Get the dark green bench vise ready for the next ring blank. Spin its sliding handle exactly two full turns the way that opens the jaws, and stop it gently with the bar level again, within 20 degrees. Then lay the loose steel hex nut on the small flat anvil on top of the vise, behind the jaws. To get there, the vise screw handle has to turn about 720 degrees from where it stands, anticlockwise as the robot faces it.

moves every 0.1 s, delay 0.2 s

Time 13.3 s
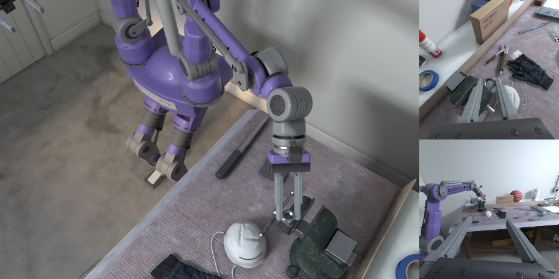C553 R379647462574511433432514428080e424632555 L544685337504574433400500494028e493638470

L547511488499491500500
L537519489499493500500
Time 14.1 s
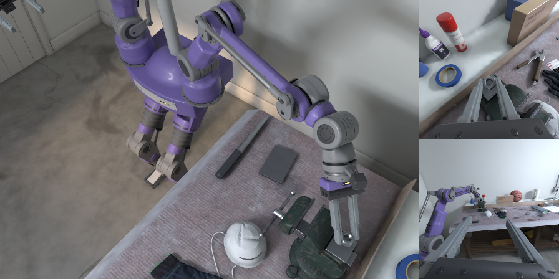C553 R379647462574511433432514428080e424632555 L574695328516574434403500476028e507648456

hold
L500506500
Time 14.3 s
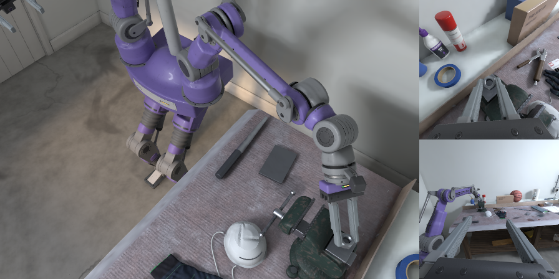C553 R379647462574511433432514428080e424632555 L574696328516574434403500476028e507648456

L500512500
L499513500
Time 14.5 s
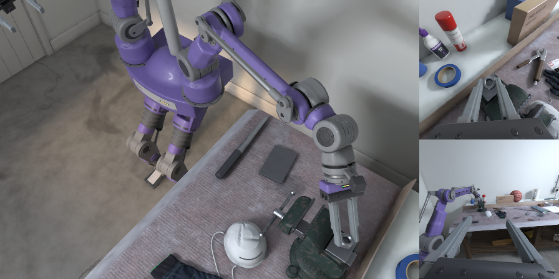C553 R379647462574511433432514428080e424632555 L574696328516574434403500476028e507648456

L499510501
L500506501
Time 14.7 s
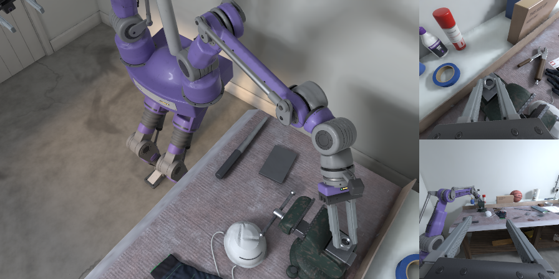C553 R379647462574511433432514428080e424632555 L574700328516574434403500476028e507648456

hold
hold
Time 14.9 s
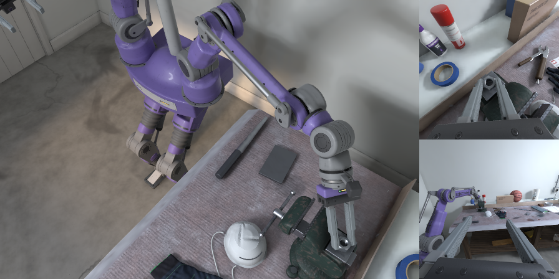C553 R379647462574511433432514428080e424632555 L574701328516574434403500476028e507648456

hold
L500501499500500500524
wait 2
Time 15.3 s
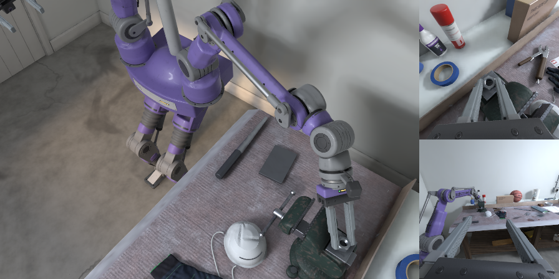C553 R379647462574511433432514428080e424632555 L574701328516574434403500476028e507648456

hold
hold
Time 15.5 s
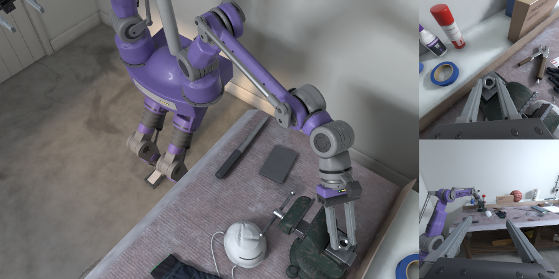C553 R379647463574511433432514428080e424632555 L574702328516574434403500476038e507648456

L500499501
L500493502
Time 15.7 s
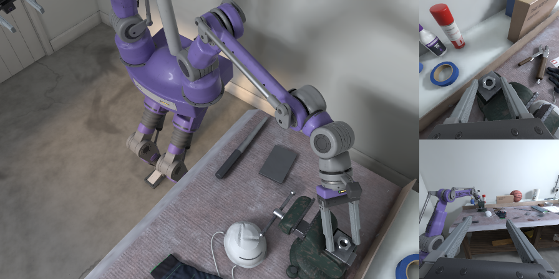C553 R379647462574511433432514428080e424632555 L574702328516574434403500476052e507648456

L500482504
L498470509
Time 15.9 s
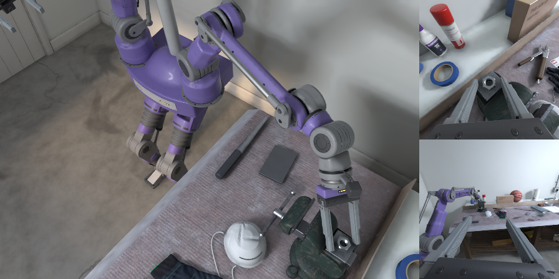C553 R379647462574511433432514428080e424632555 L574701328516574434403500476052e507648456

L496463514
L495460519
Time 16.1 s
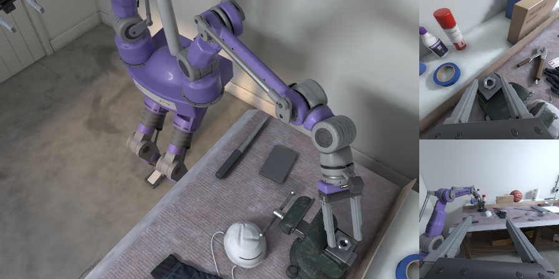C553 R379647462574511433432514428080e424632555 L574696329516574434403500476052e506647457

L494461523
L494466523
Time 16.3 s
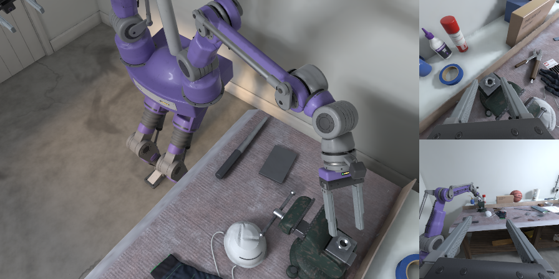C553 R379647462574511433432514428080e424632555 L573688333516574434403500476052e505645459

L495472520
L497481513
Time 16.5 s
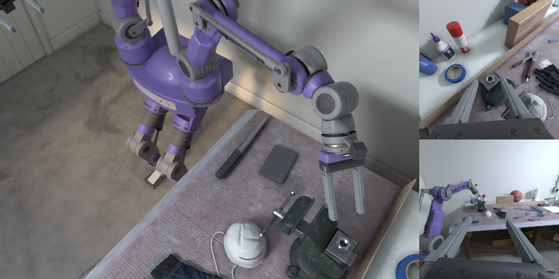C553 R379647462574511433432514428080e424632555 L572679338516574435403500476052e503643463

L499492505
hold
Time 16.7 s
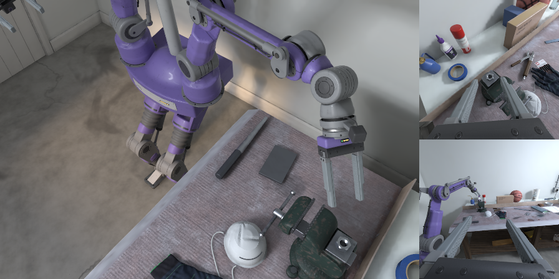C553 R379647463574511433432514428080e424632555 L570674342516574434403500476052e501641467

L500500500
hold
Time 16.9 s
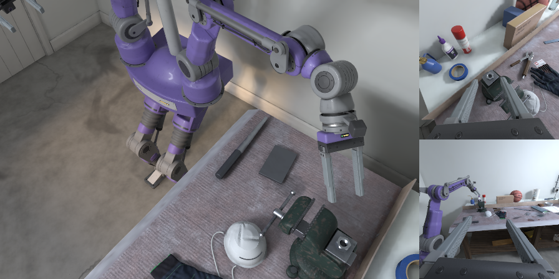C553 R379647463574511433432514428080e424632555 L570673343516574434403500476052e501640468

hold
hold
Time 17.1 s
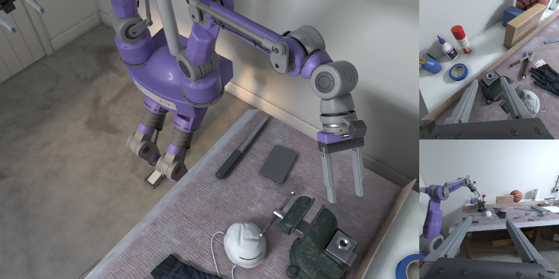C553 R379647462574511433432514428080e424632555 L570673343516574434403500476052e501640468

hold
hold
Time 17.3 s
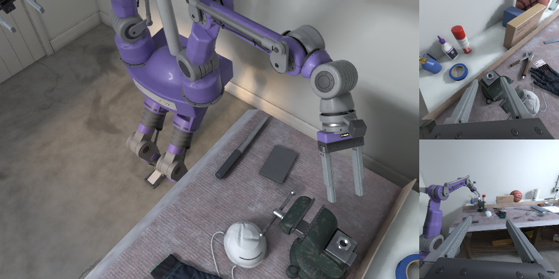C553 R379647463574511433432514428080e424632555 L570672343516574434403500476052e500640468

hold
hold
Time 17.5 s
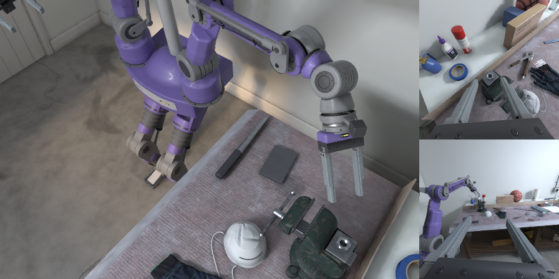C553 R379647462574511433432514428080e424632555 L570673343516574434403500476052e500640468

hold
hold
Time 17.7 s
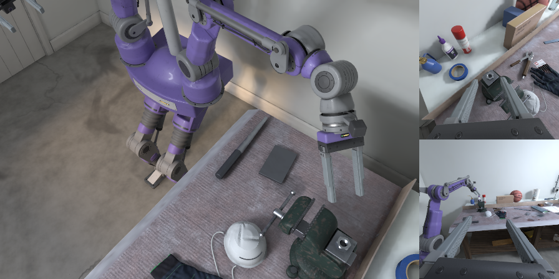C553 R379647462574511433432514428080e424632555 L570673343516574434403500476052e500640468

hold
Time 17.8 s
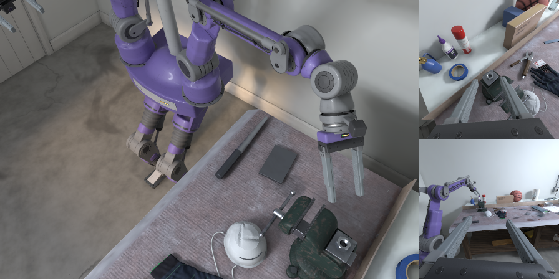C553 R379647462574511433432514428080e424632555 L570673343516574434403500476052e500640468

hold
hold
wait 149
done
